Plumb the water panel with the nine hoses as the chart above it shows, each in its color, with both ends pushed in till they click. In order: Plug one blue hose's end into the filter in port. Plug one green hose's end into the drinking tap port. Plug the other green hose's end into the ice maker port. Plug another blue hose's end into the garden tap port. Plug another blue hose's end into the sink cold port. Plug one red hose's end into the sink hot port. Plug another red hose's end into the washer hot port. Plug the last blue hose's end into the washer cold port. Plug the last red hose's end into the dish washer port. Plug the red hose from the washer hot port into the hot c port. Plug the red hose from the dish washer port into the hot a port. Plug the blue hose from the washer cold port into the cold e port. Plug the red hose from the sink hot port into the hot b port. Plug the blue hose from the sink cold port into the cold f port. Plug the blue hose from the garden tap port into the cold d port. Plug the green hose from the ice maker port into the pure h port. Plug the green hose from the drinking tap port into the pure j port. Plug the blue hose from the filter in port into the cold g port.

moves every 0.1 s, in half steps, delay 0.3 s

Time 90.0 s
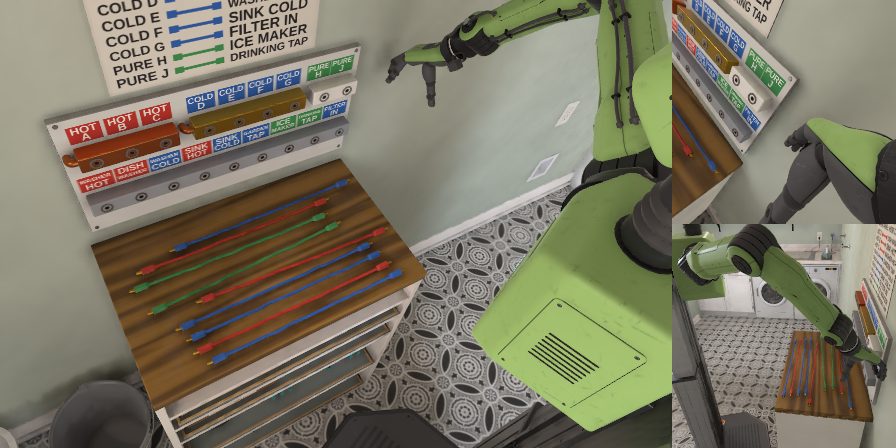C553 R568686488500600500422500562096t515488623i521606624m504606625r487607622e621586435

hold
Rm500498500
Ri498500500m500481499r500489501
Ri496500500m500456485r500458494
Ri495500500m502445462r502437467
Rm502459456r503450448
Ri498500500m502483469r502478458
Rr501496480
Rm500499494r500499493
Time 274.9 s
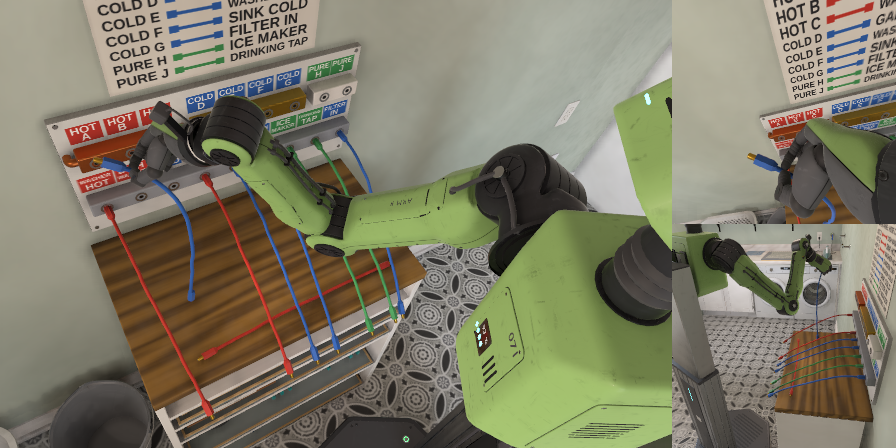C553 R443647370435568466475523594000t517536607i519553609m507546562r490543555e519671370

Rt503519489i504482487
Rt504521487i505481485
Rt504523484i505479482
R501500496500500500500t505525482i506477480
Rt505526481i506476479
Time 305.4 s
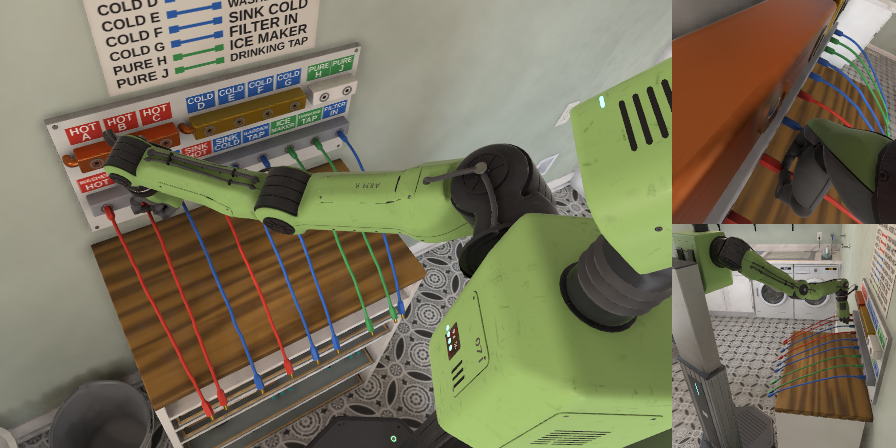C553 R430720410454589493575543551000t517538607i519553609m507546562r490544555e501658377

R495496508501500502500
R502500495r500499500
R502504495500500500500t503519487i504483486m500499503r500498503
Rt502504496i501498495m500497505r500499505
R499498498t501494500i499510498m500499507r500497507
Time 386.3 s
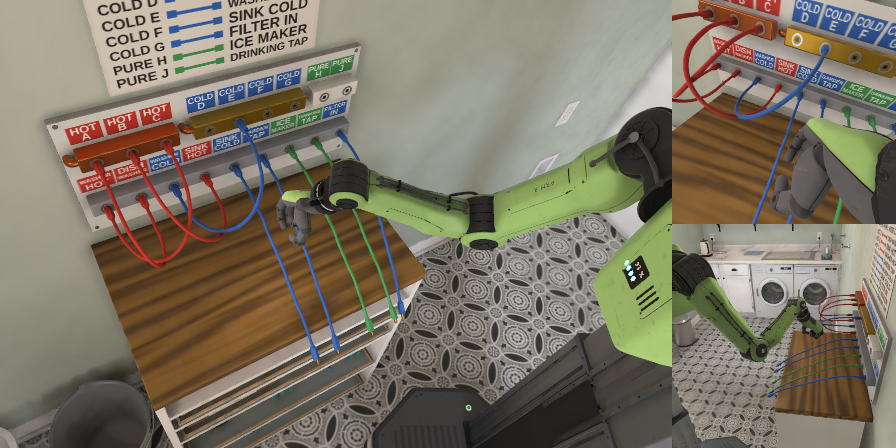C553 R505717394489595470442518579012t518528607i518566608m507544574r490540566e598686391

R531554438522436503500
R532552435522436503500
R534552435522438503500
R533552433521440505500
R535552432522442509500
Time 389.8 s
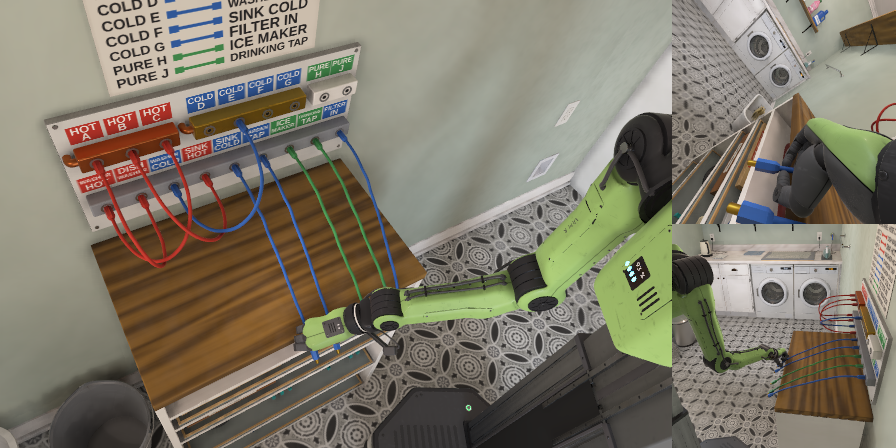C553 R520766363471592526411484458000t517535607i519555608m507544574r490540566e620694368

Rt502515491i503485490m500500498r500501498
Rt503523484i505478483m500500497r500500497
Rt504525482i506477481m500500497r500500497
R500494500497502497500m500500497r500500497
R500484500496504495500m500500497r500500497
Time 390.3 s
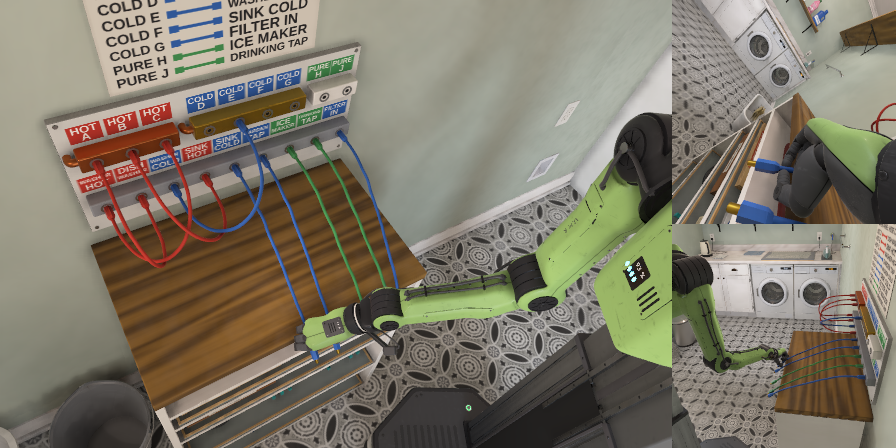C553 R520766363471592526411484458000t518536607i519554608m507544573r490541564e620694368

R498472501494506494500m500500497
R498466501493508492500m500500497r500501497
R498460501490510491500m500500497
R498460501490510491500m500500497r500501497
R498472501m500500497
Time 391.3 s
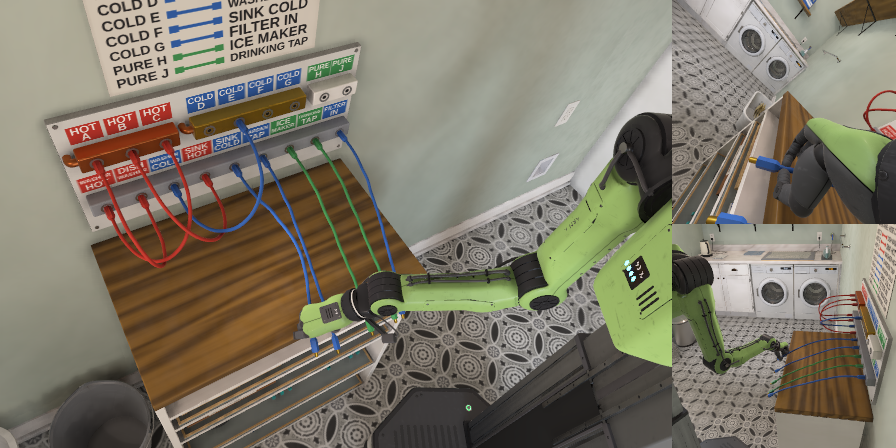C553 R520756364482596520406490467000t518537606i519553607m507544564r490542557e621694369

R498496501498502501500
R488470502486514497500
R477438506473530491500
R469416509464542489500
R471408513462548490500
R476406515462550490500
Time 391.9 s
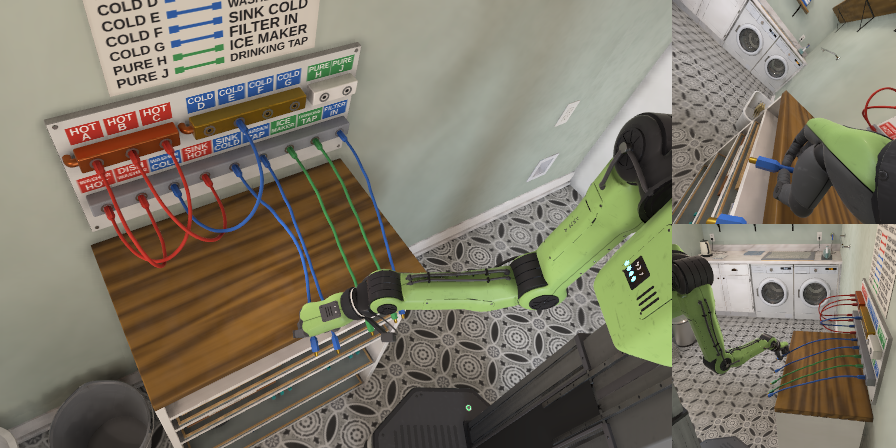C553 R518752364485598515404489474000t518537606i519553607m507545563r490543556e619694370

R479406518463552492500
R480408522464554494500
R482412526464554496500
R482416532467554497500
R484420538470556498500
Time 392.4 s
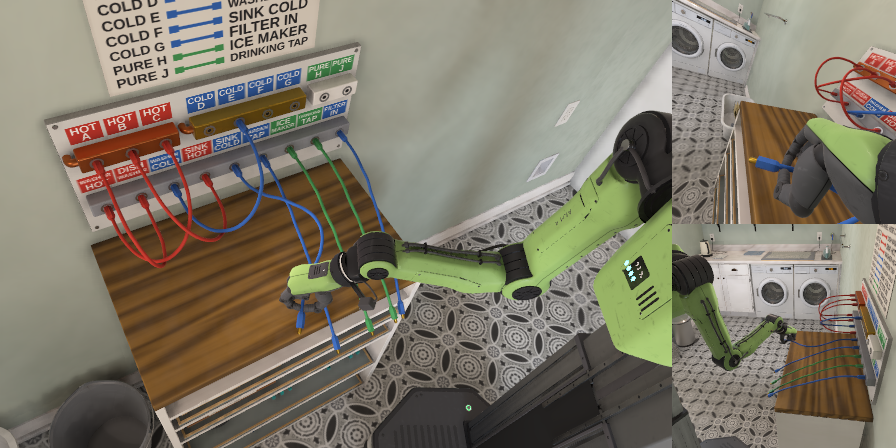C553 R512727367493599485403496522000t518537606i519553607m507545563r490543556e611692375

R485422541470556500500
R487426545471558502500
R486430550474558503500
R487432553474558505500
R487440558474558505500
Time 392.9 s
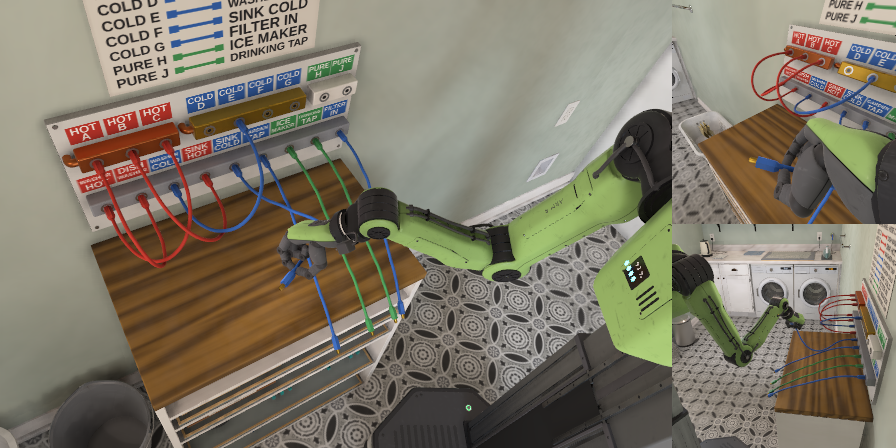C553 R507705375479590463426511567000t518537606i519553607m507545563r490543556e602689383

R488448562476560504500
R488456568479560506500
R490462572479560506500
R489472576481560505500
R489478581482560504500t504524483
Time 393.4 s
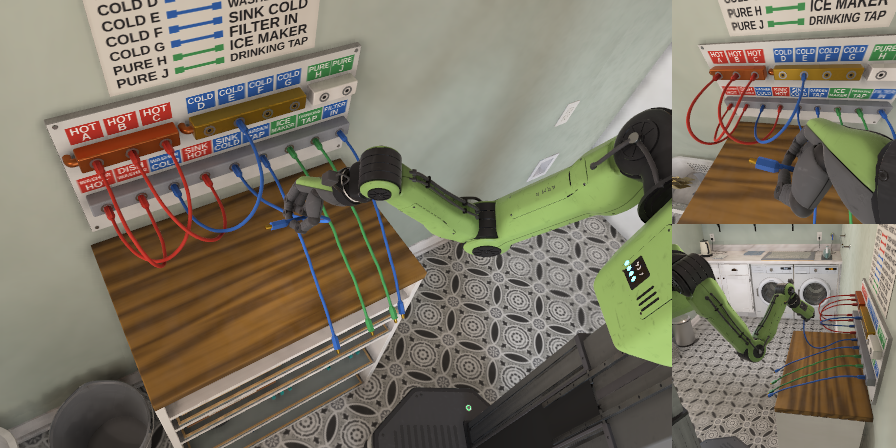C553 R503688390454579461470528591000t517537606i519553607m507545563r490543556e594684394

R487486583484562502500
R489492582483562500500
R491500580484562497500
R492506577483562493500
R493514570483560489500
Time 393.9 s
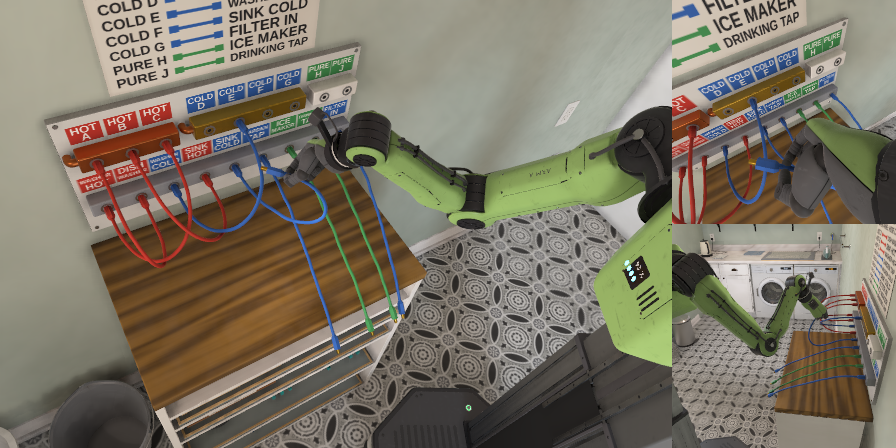C553 R499682412434572480520543588000t517537606i519553607m507545563r490543556e587676403

R494520566484558485500
R491522565482554481500
R491520563484546480500
R491514552487530481500
R495510540490516484500
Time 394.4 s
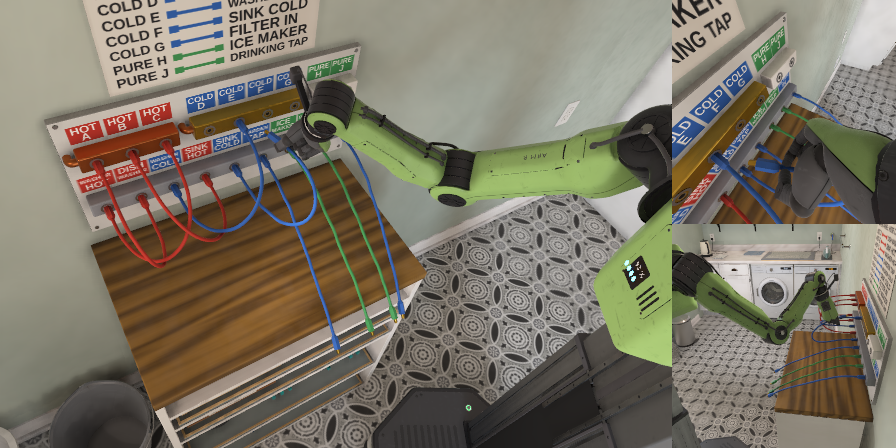C553 R496686432436577505566551555000t517537606i519553607m507545563r490543556e574665407

R499504522495508491500
R501500508
R502500499500500500500
hold
hold
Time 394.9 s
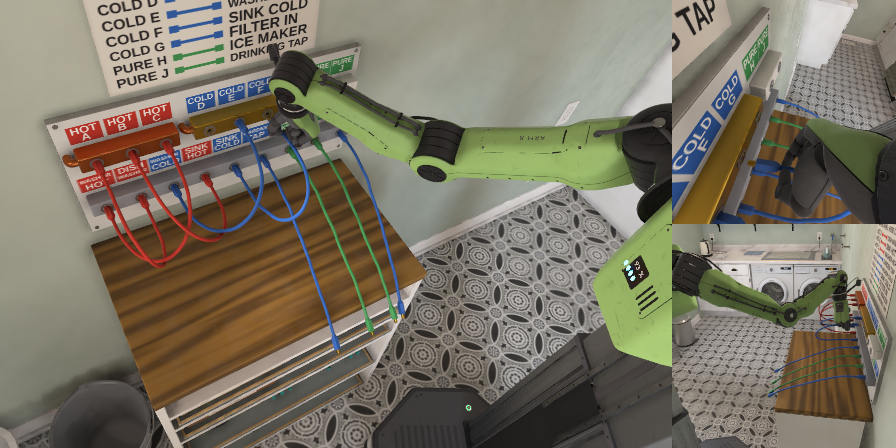C553 R495689442449585510582545535000t517537606i519553608m507545563r490543556e566655408

hold
R500500500504504505500
R500500500506508511500
R499500503
R496498506
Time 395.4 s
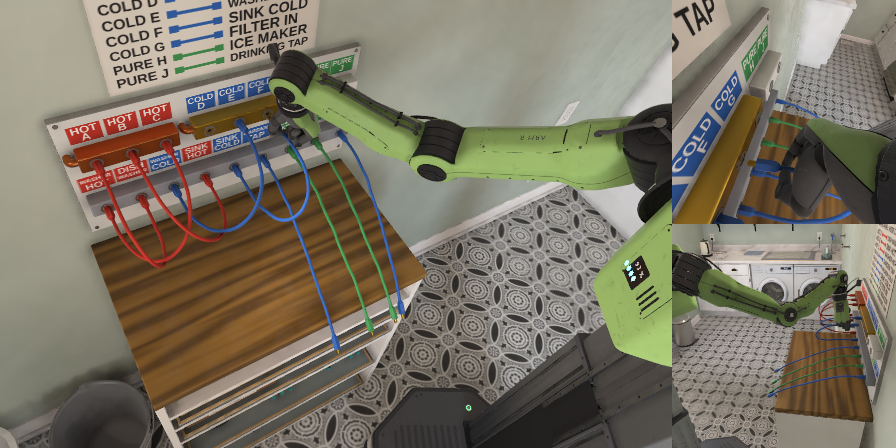C553 R495689442449585510582545535000t517537606i519553608m507545563r490543556e567655408

R496498506
R496500506
R496500506
R496500506
R495498508501500502500
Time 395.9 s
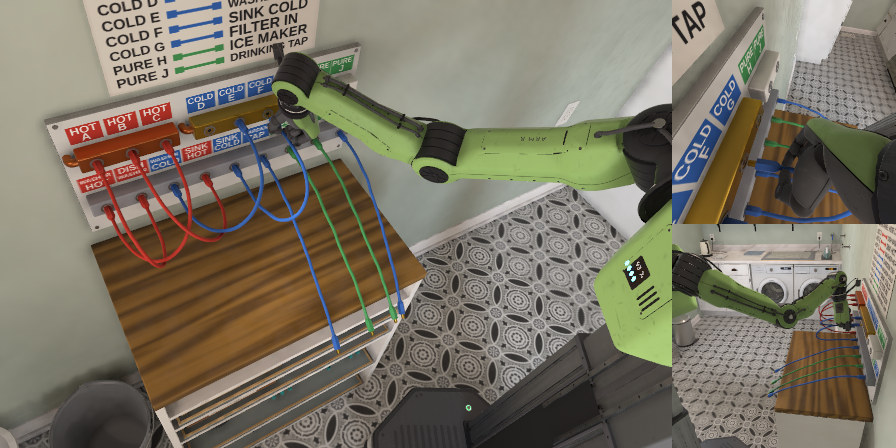C553 R494689444445583514581548534000t517537606i519553608m507545563r490543556e567656409

R495500510
R493500511
R493500511
R493500509
hold
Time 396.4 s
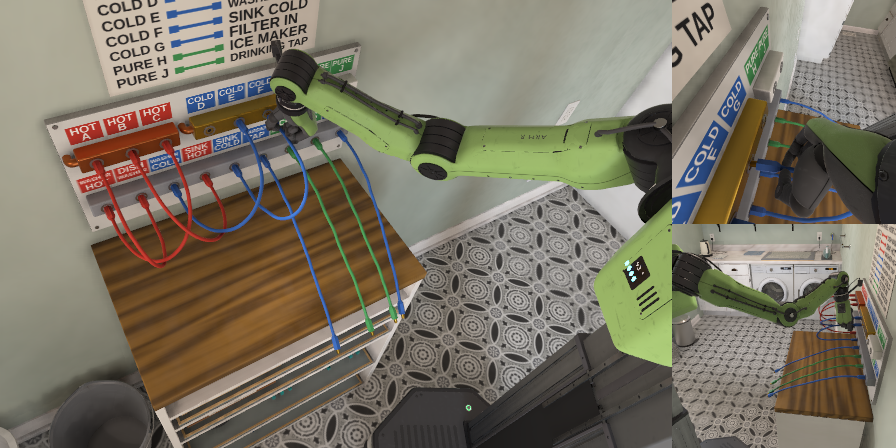C553 R493689445445582514581549534000t517537606i519553607m507545563r490543556e566654409

hold
R494500506
R491500505498500501500
R487500511
R485502518499500503500
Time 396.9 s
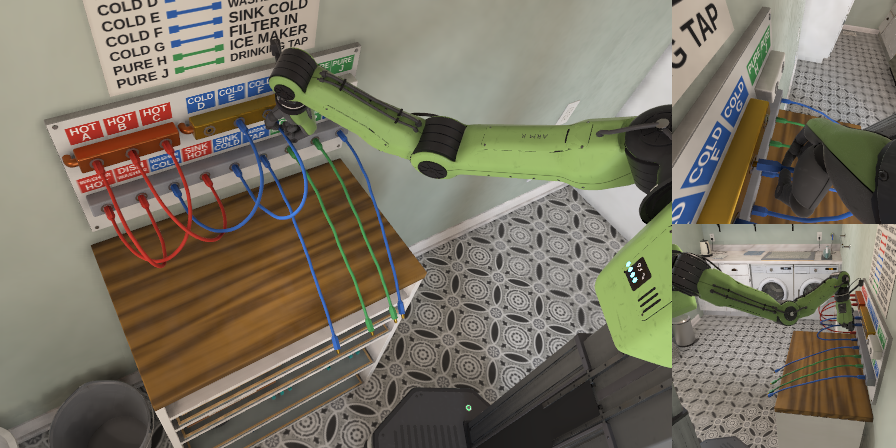C553 R493689446444582514580549534000t517538606i519554607m507545563r490543556e566654409

R485504523
R484506527499500503500
R485506529
R486508526
R487502524i505477483
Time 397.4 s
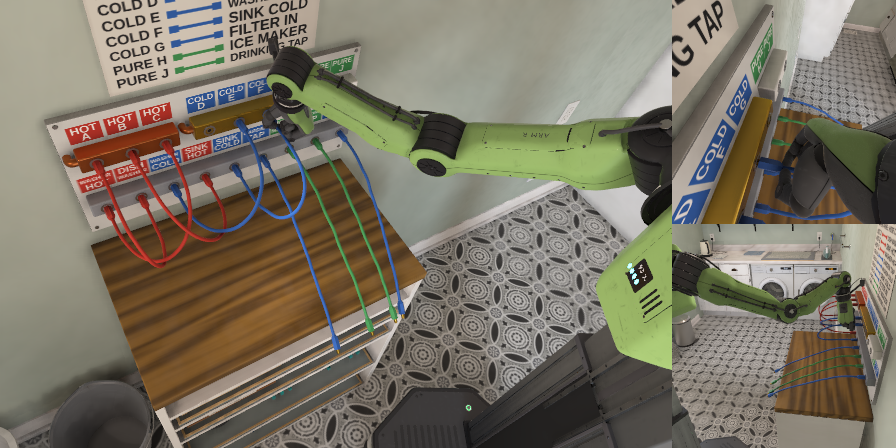C553 R491689447444582513580550533000t517538606i519554607m507545563r490543556e564651409

R487498524
R487498524
hold
hold
R496500508
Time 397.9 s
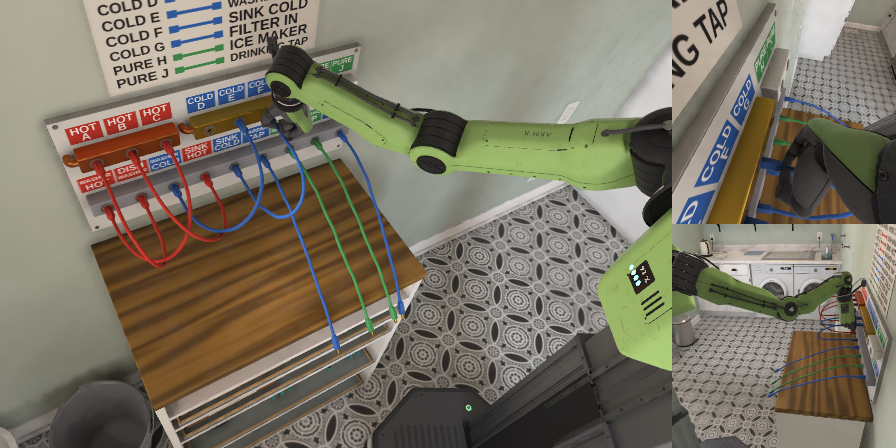C553 R491689447444582513580550533000t517538605i519554607m507545563r490543556e564650409

R502500495500500500500
R502502495t503517489i503484488m500499503r500499502
Rt502503497i501498496m500499506r500499505
Rt501494501i499509500m499499510r500497507
R499500498t501492502i498511501m499500509r500498508
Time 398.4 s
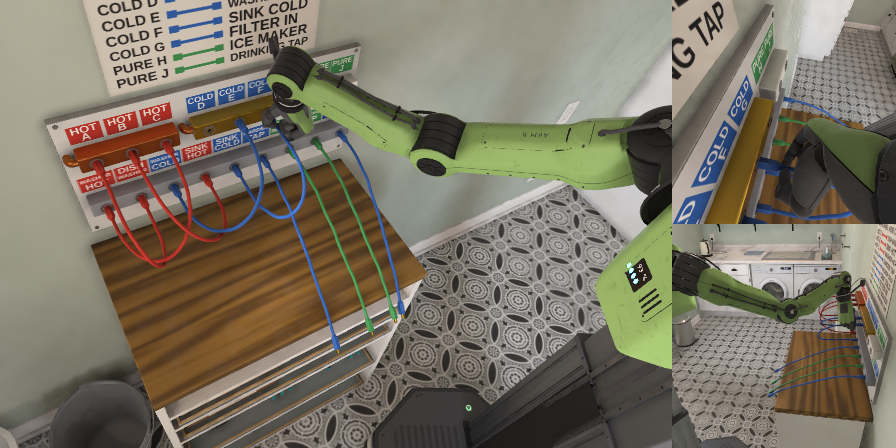C553 R491689447443581514580550533000t517538606i519554607m507545563r490543556e566653409

Rt501491501i498510501
Rt500496500i499504500m500500502
R500500500500500500500
R502498499t500501500i500499500m500500501
R506490498
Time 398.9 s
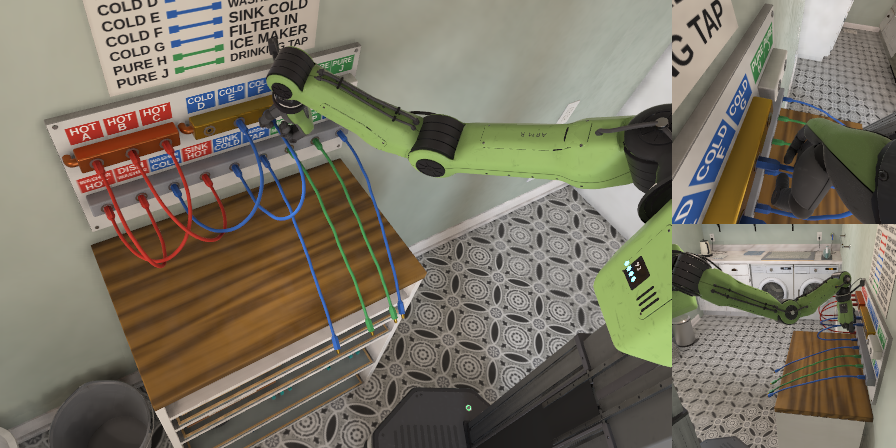C553 R491689447444582513580550533011t518529606i518565608m506544574r490540566e565653409

R513482495502500499500
R521472494503500497500
R526466495504500499500
R524462496511498507500
R524468496516496514500
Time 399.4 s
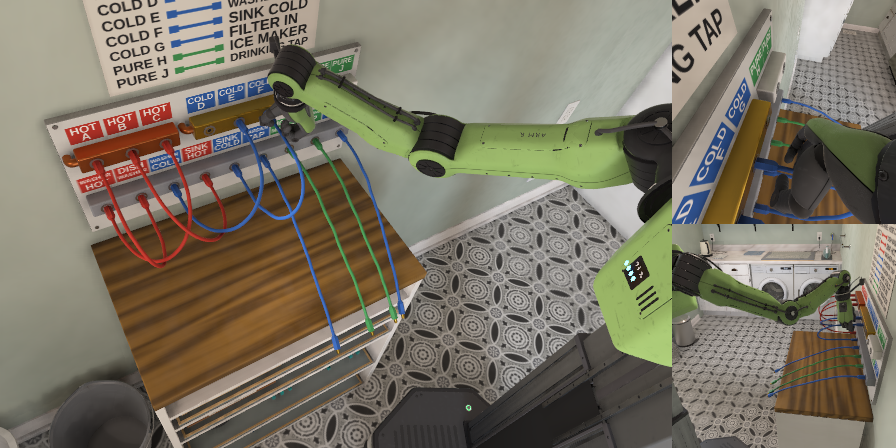C553 R493686446444582514580549534010t518529606i518565608m506543574r490540566e567654410

R516482496510496511500
R506494498
hold
hold
R507500472507478502500
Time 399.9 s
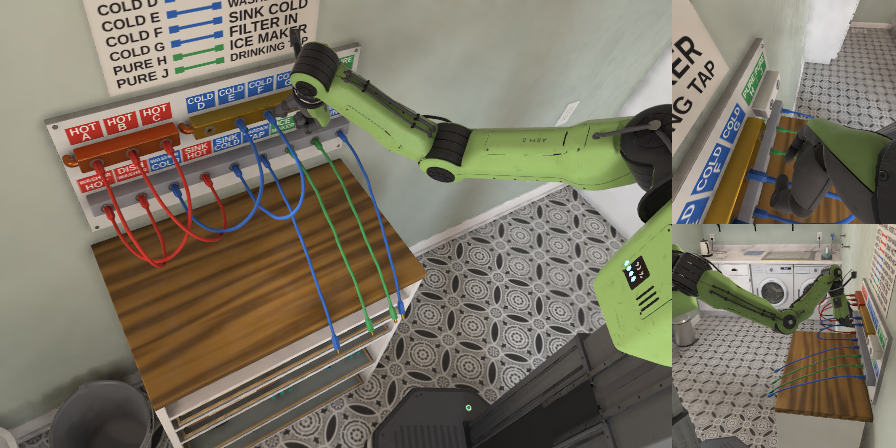C553 R498679445439577520576551540010t518529606i518565608m506543574r490540566e573659412

R519500446514456503500
R529516439512444493500
R530532442510440481500
R529546445508438476500
R527550446507438472500
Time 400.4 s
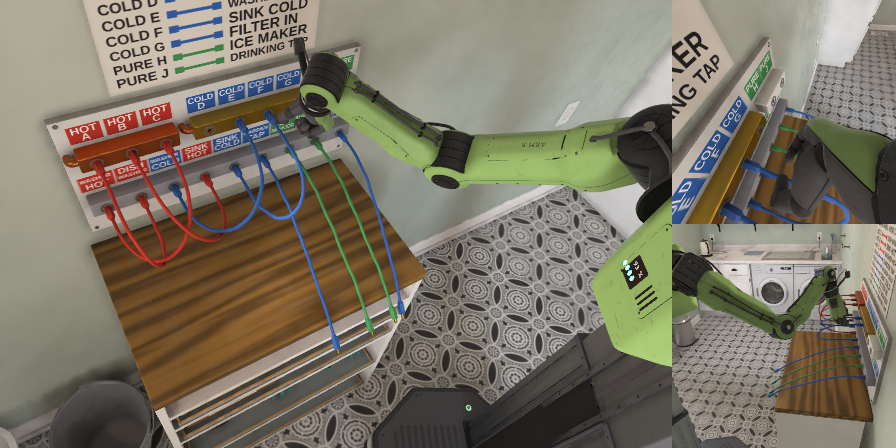C553 R500679438435575511566548558010t518530606i518565608m506543574r490540566e580667411

R531548444507438472500
R533546439505438473500
R535546437502438471500
R536546434501438472500
R535548432499438473500
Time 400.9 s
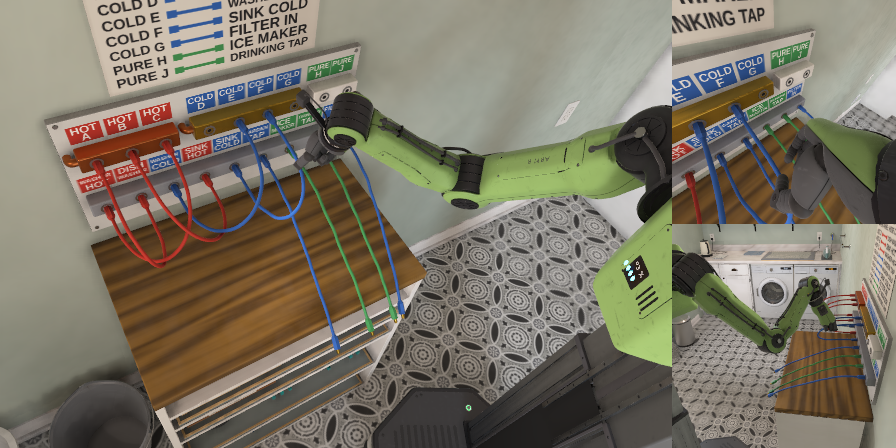C553 R510692422456589485532531590010t518530606i518565608m506543574r490540566e590676407

R536548430498438475500
R538546429498436475500
R539542426496436476500
R541542424494438477500
R542542421492436477500
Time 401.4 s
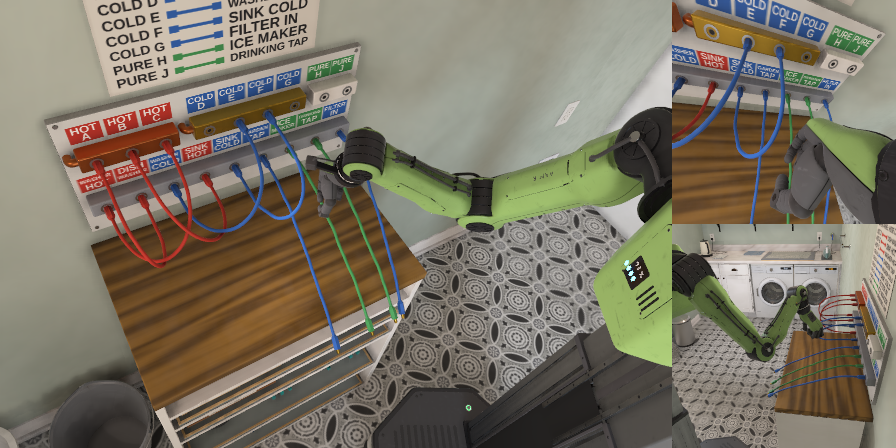C553 R521705404493595470484529595010t518530606i518565608m506543574r490540566e597684399

R542540421490436478500
R544540421489436481500
R546538420488436483500
R548536421486436484500
R548534421484436485500
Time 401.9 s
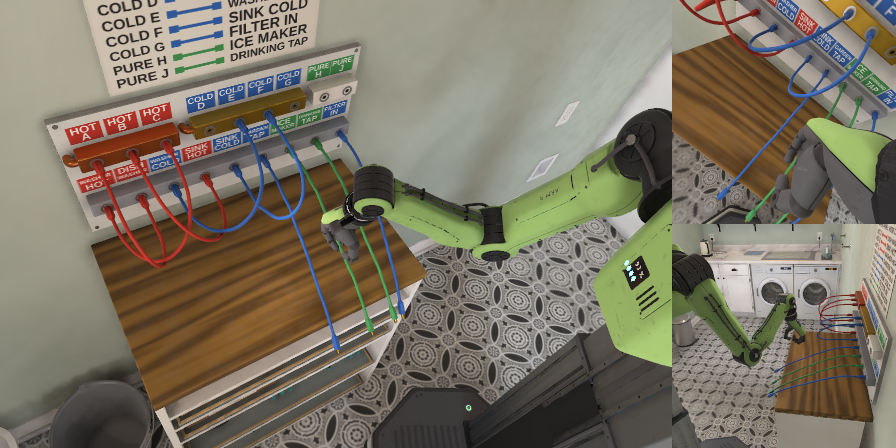C553 R534715384531591471441542569010t518530606i518565608m506543574r490540566e603689385

R546532422483436487500
R545528424483438489500
R540522435485446493500
R526512459490468495500
hold
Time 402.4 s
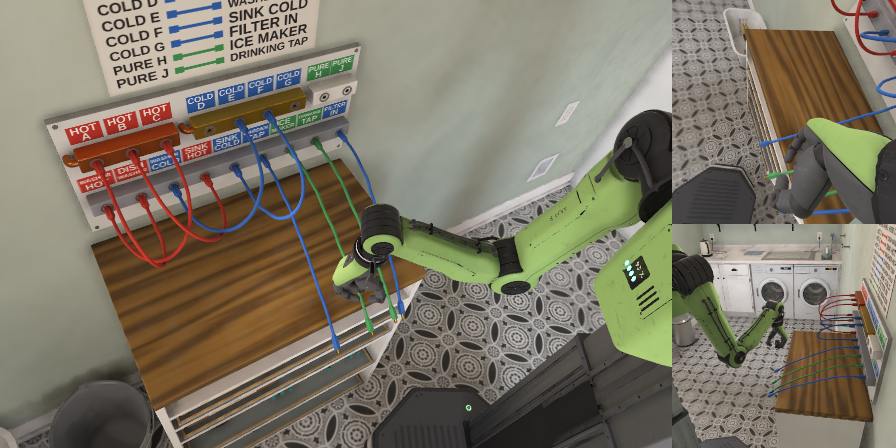C553 R547724364556582485421558519010t518530606i518565608m506543574r490540566e610692370

hold
hold
B501500505
B505500519
B509500538
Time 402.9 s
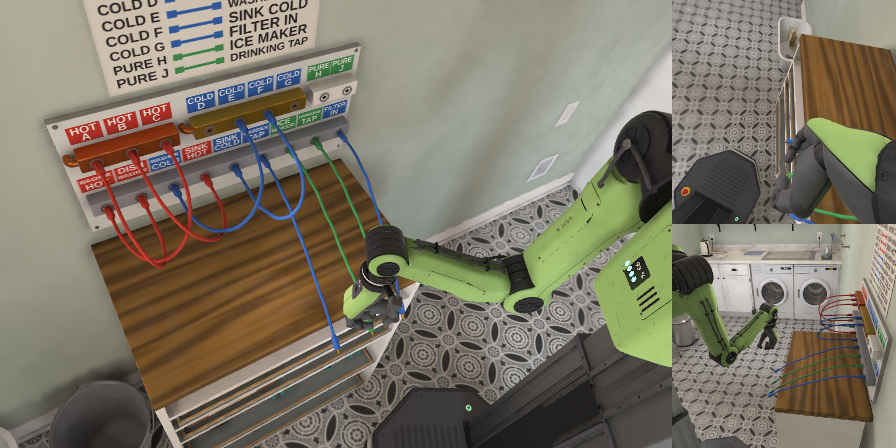C553 R552727357560579492420561500010t518530606i518565608m506543574r490540566e612692366

R495500498500498500500 B512501552
R495502498 B513501557
R497500497500500500500 B512501552
R502500499 B509500538
B505500519
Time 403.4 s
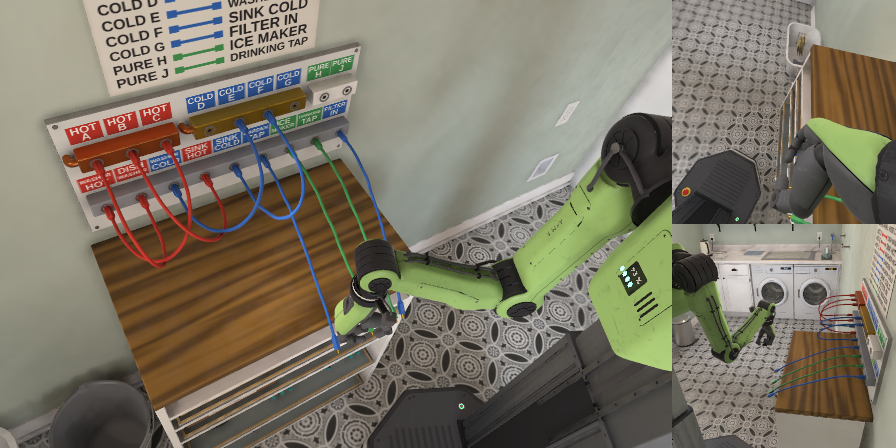C553 R545726345561579499421560490010t518530606i518565608m506543574r490540566e602692360

R506498504 B508500496
B519500476
B530499463
B531499464
B520500477
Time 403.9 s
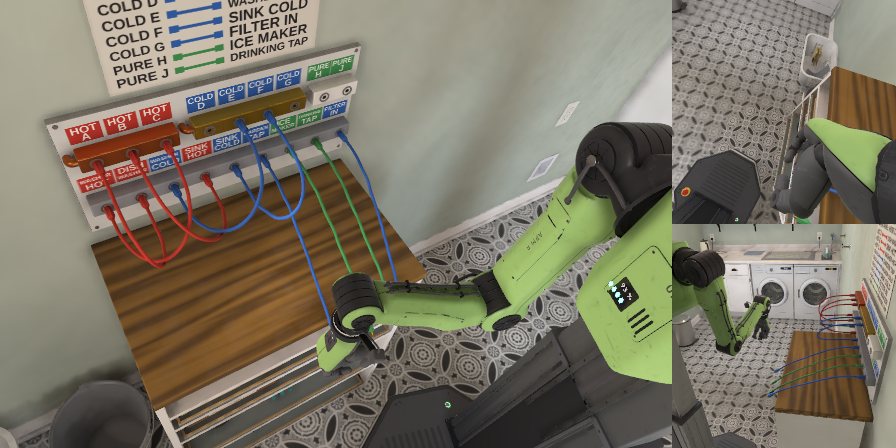C553 R540726337560580504422560484010t518530606i518565608m506543574r490540566e595692357

B507500487
B499500480
B497500462
B497500448
R492504503 B497500443
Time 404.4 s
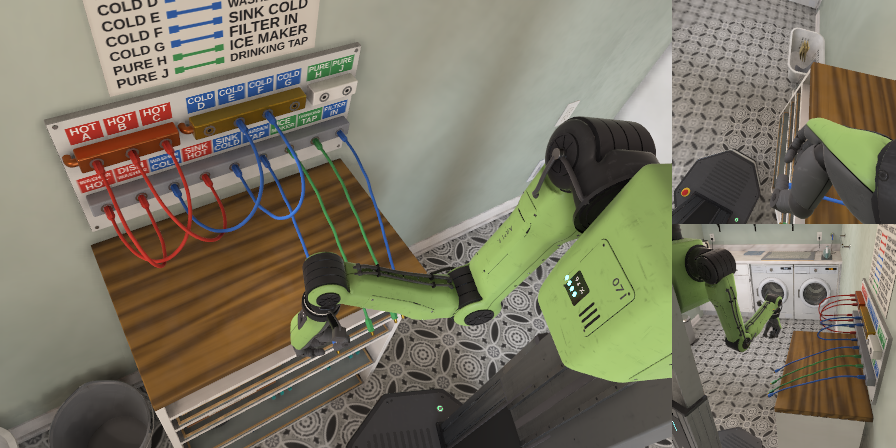C553 R529727344561579498421561492010t518530606i518565608m506543574r490540566e590692359

B498500448
B498500461
B499500481
hold
R497500497
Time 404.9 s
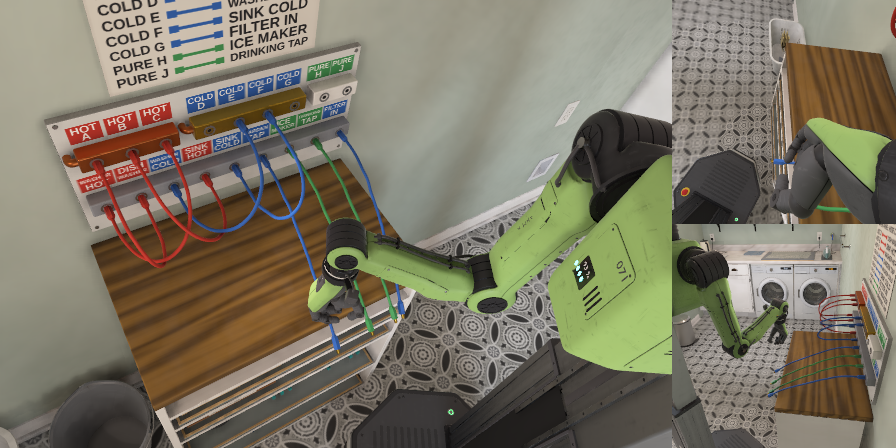C553 R536727362560579487421561506010t518530606i518565608m506543574r490540566e598692366

hold
hold
hold
R502532495500484513500t500499500i500501500
R502568489500468523500
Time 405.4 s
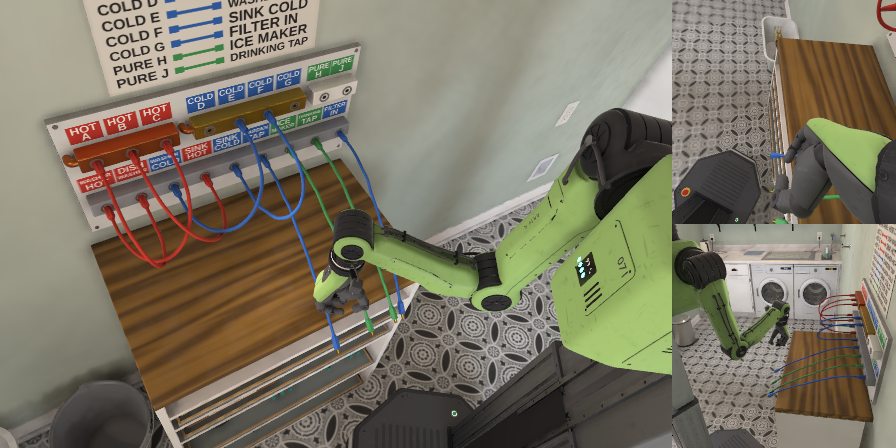C553 R537727363559579486421561508010t518530606i518565608m506543574r490540566e598692366

R505586483500460530500
R507584483504458535500
R507578485507458538500
R505568490510460539500
R500556500515464541500
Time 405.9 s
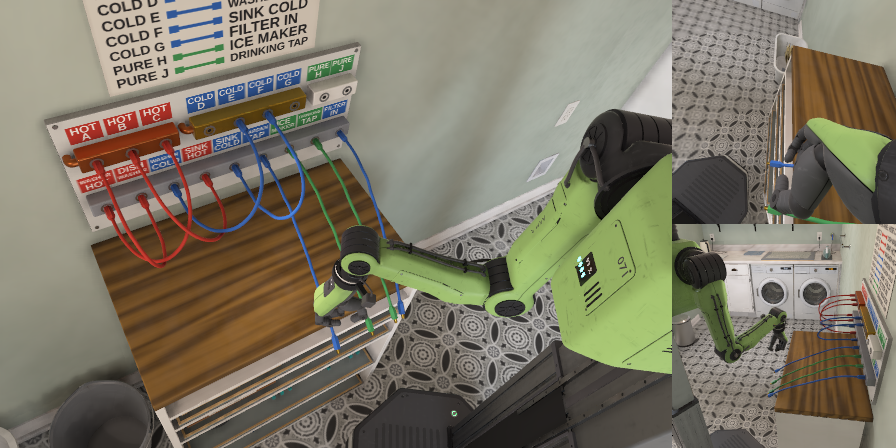C553 R537740361547588499412546488011t518529606i518566608m506544575r490540566e609694362

R495542508520466544500
R495530515524466544500
R497520516526470542500
R500510511518482527500
hold
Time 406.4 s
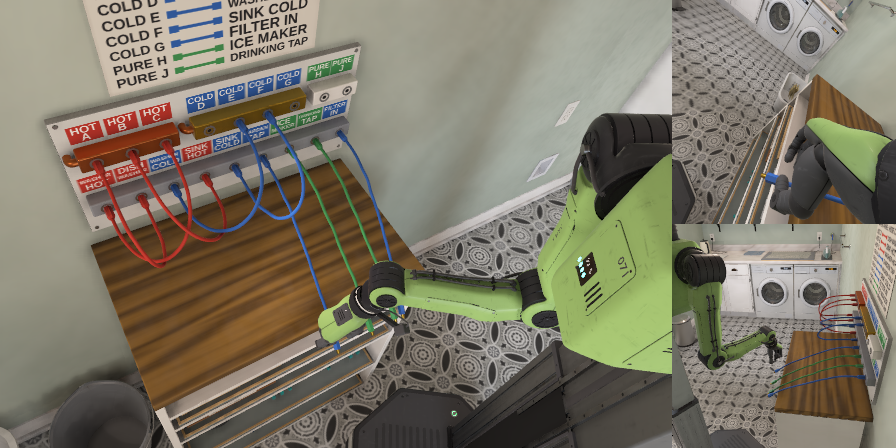C553 R536756362509597522409517461011t518529606i518566608m506544575r490540566e625693359

hold
hold
R494520513499504504500
R490536525501508508500
R489538529502506506500
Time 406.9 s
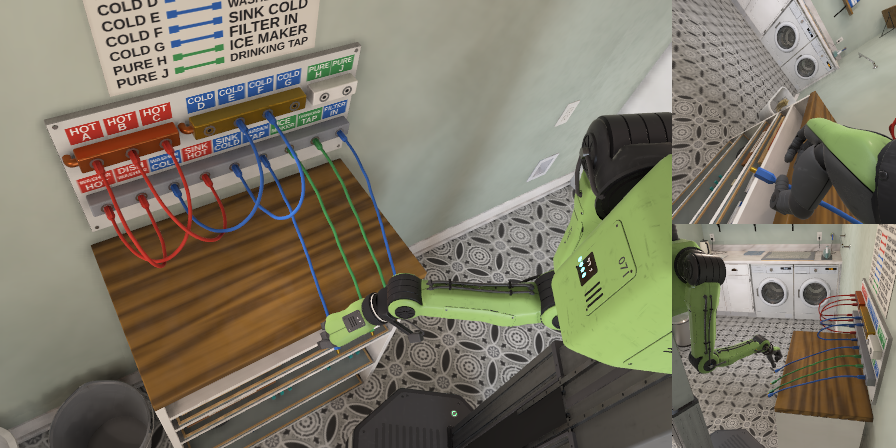C553 R535758364491594532412507452011t518529606i518566608m506544575r490540566e629692359

R491530522
R493520515
R495510508502500499500
R499504503
R501502502
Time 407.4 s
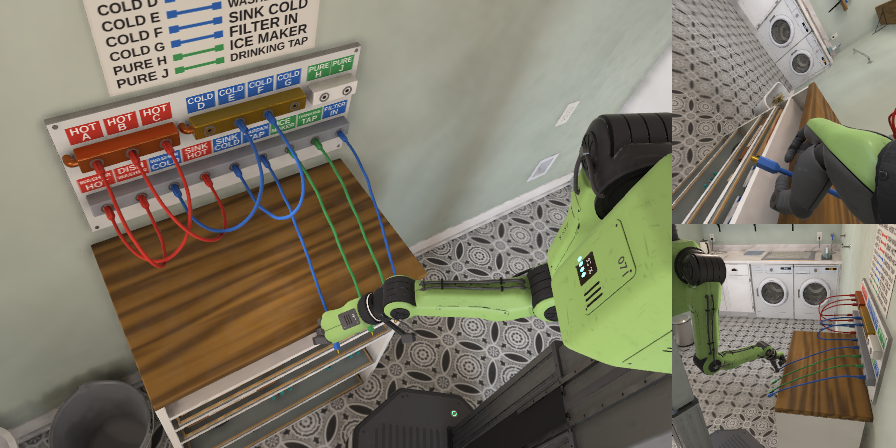C553 R532766370489594533410505456011t518529606i518566608m506544575r490540566e626693364

Rt500504500i500496500
Rt499505500i500495500
Rt500504500
Rt500502500i501495500
Rt500501500i501495500
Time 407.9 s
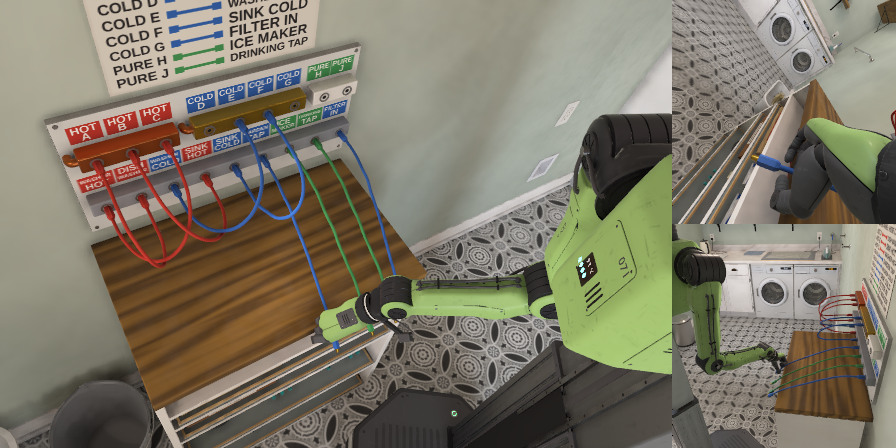C553 R532766371489593534410505456008t518531606i518564608m506543574r490540566e626693364

Rt500501500i501495500
Rt500502500i500495500
Rt500503500i500495500
Rt500503500i500495499
Rt500504500i501494499
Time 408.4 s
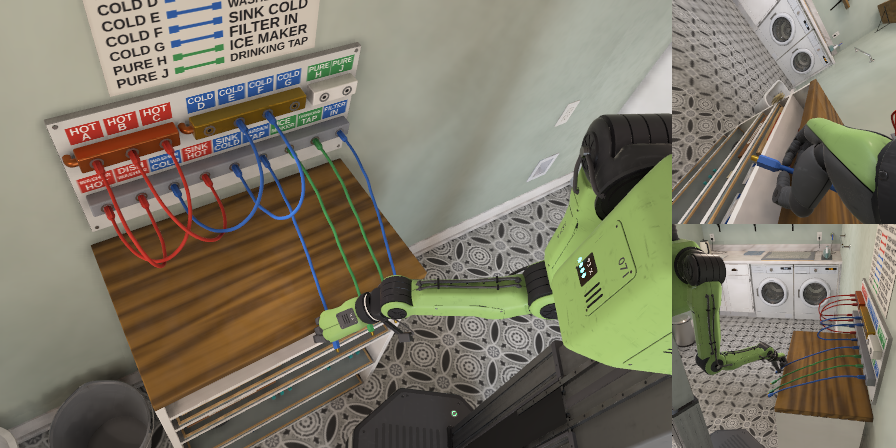C553 R532766371489593534410505456001t517534606i519557608m506543574r490540566e626693364

Ri501496499
Rt500504497i501494496
Rt502515491i503485490m500500497r500500498
Rt503523484i505478482r500500497
R499500498t504525482i506477480m500500497r500500497
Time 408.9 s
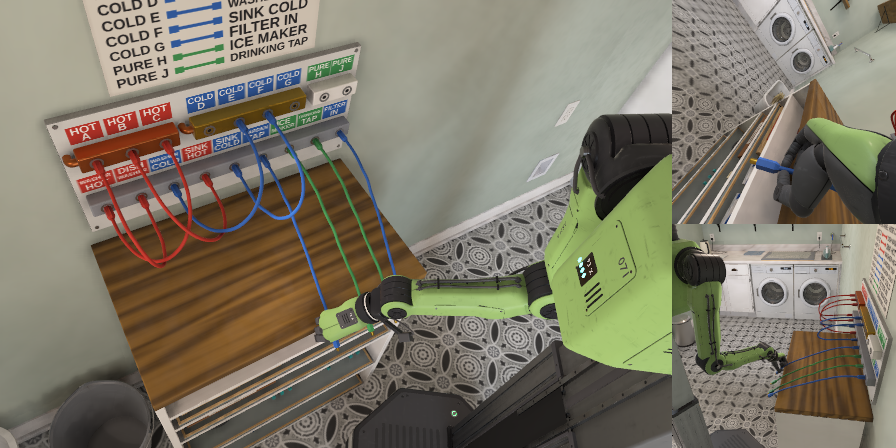C553 R532766371489593534410505456000t517536607i519555609m506543574r490540566e626693364

R499492498497502499500i506477481m500500497r500500497
R499484498497504497500m500500497r500500497
R500474500495506493500m500500497r500500497
R499466503495508491500m500500497r500501497
R497460503494508489500m500500497r500501497
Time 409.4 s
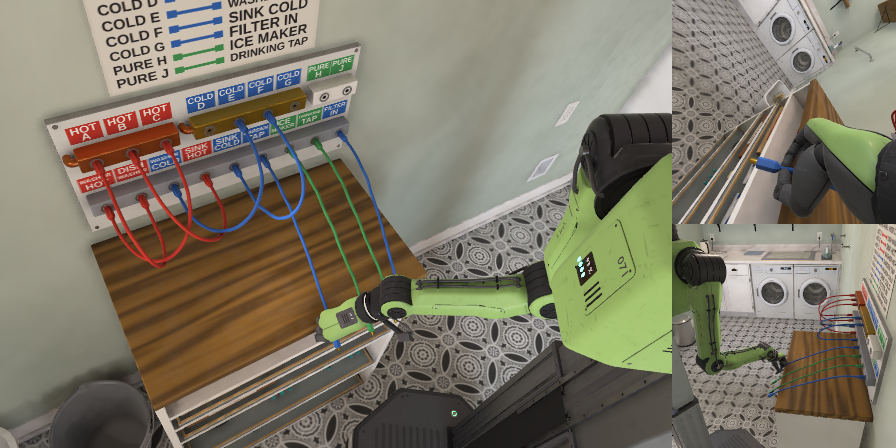C553 R532765371490594533410506457000t518537606i519553608m506544570r490540562e626693364

R499460503494508489500m500500497r500501497
R499474503m500500497
R500490500499502498500r500501498
Rm500501498
Rr500501499
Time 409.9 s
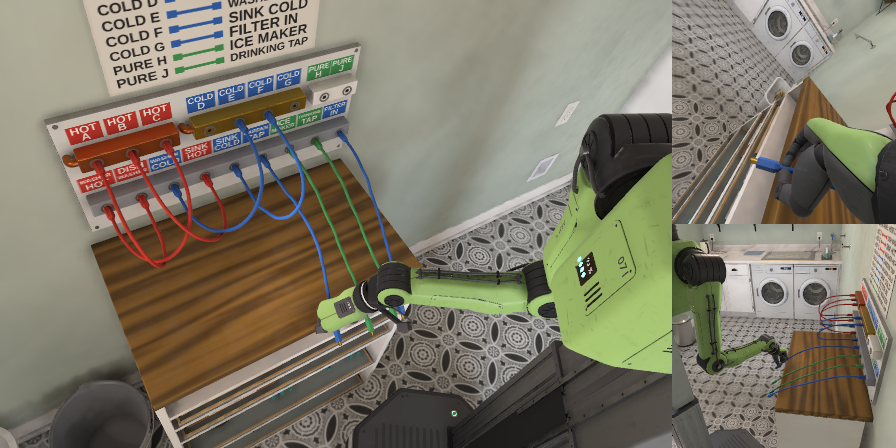C553 R532756371499596529408511462000t518537606i519553608m506544565r490542557e625694365

hold
R498496501497504499500
R489468506489520498500
R481434511480536499500
R475414513474548499500
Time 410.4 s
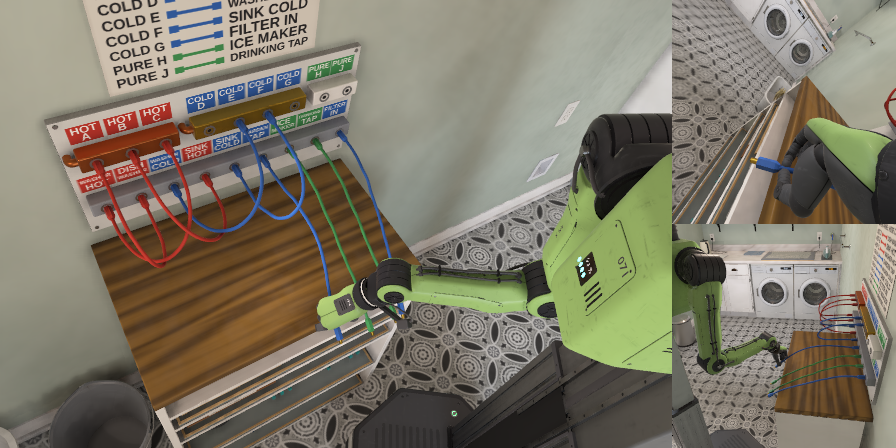C553 R532755371500596528408511463000t518537606i519553608m506545563r490543556e625694365

R475408513470554498500
R475408513470556500500
R473410514471554502500
R469412513471554502500
R463416515472556504500
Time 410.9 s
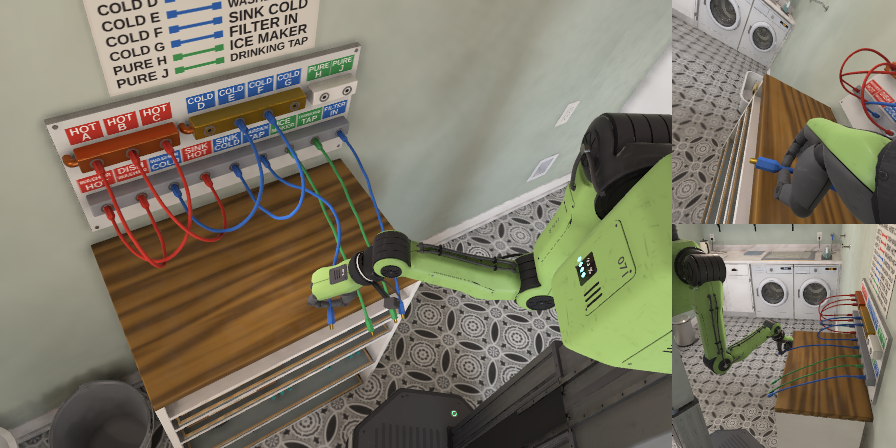C553 R527734373507600502400507503000t518537606i519553608m506545563r490543556e619694370

R459422515470556506500
R457426516470556506500
R453428517471554508500
R451432518471554508500
R448434521471554508500
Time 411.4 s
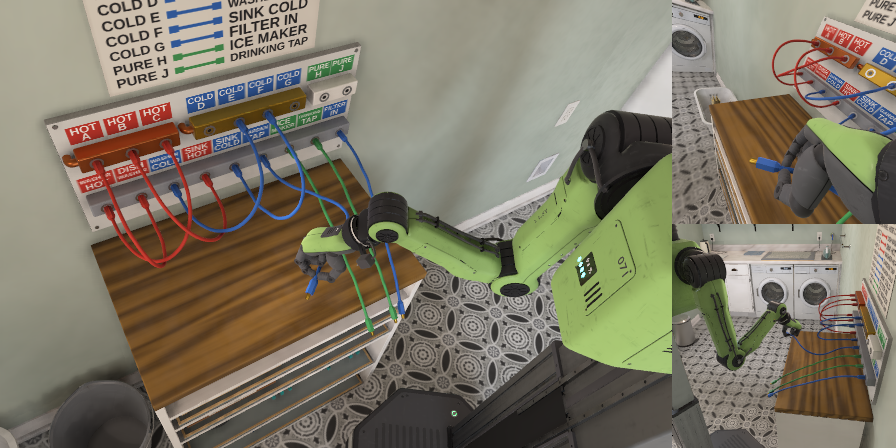C553 R516712376496596474414510550000t517537606i519553608m506545563r490543556e607694376

R447436523472554510500
R447438523470554511500
R447444525469554509500
R449450529470554506500
R448456533470554505500
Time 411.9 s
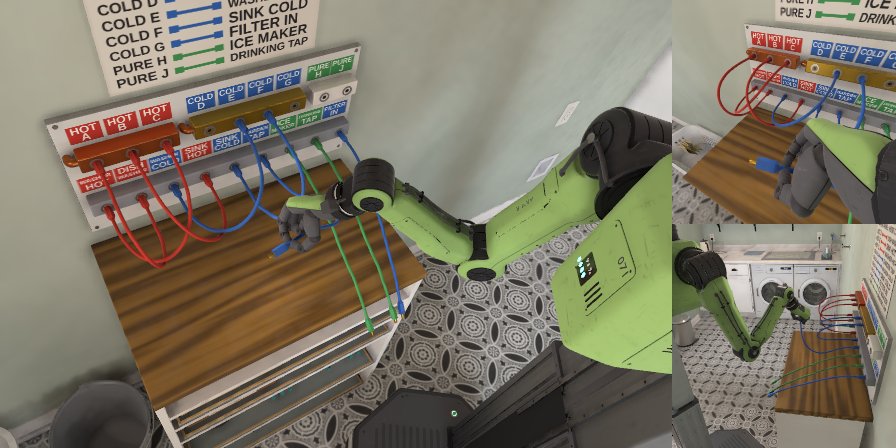C553 R501694381470585456446523581000t517537606i519553608m506545563r490543556e591690381

R448462538471556502500
R448470540472556499500
R452476543472556499500
R452482545473556497500
R456490548475556494500
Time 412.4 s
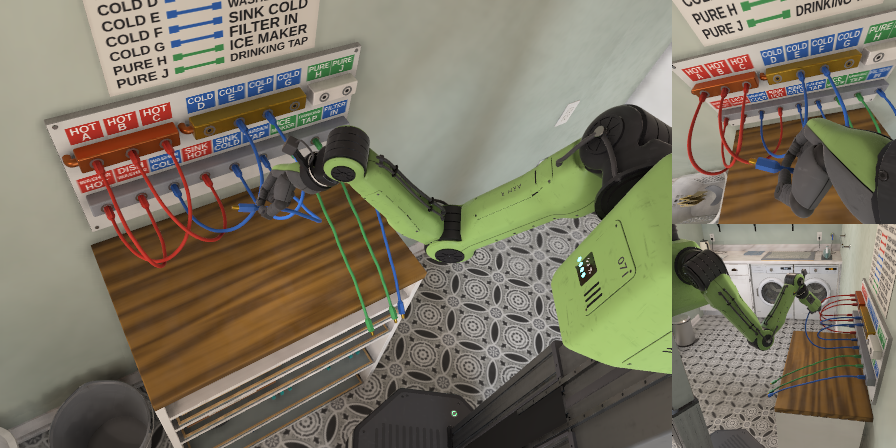C553 R486682390445571457490546588000t517537606i519553608m506545563r490543556e575682386

R459496551476558494500
R463504556478558491500
R467512556481558488500
R473522561482558485500
R480528562485556482500
